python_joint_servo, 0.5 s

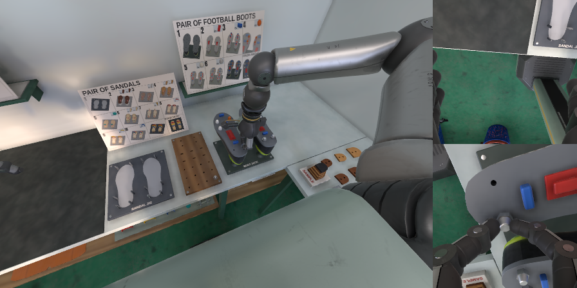R joints 111 54 -116 123 -76 5 168, 442 -269 150, 1 0 -100, 98 -20 1, 8, tips 0 -13 145, 23 103 129, 0 12 144, -23 104 128. L joints -15 133 16 109 -70 37 -142, 453 424 333, 0 0 -100, 0 -100 0, 126, tips 0 76 145, 23 -74 147, 0 -74 147, -23 -74 147. Torso joints 761. Base. Head -21 53. Camera 123 -26 661, 56 -22 -80, -36 -93 0
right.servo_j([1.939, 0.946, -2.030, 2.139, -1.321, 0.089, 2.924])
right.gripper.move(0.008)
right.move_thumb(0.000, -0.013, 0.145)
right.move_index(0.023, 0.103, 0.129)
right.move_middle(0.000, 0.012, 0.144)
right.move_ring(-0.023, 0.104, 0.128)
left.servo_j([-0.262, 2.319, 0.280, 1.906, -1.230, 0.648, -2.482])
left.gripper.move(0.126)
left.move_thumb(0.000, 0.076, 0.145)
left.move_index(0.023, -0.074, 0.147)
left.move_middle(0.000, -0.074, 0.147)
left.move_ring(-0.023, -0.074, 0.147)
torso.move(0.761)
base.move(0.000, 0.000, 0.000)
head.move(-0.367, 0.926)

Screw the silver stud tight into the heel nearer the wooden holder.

right.servo_j([1.961, 0.943, -2.040, 2.141, -1.320, 0.107, 2.626])
right.gripper.move(0.011)
right.move_thumb(0.000, -0.014, 0.145)
right.move_index(0.023, 0.104, 0.128)
right.move_middle(0.000, 0.014, 0.144)
left.servo_j([-0.260, 2.320, 0.280, 1.905, -1.231, 0.650, -2.484])
torso.move(0.760)
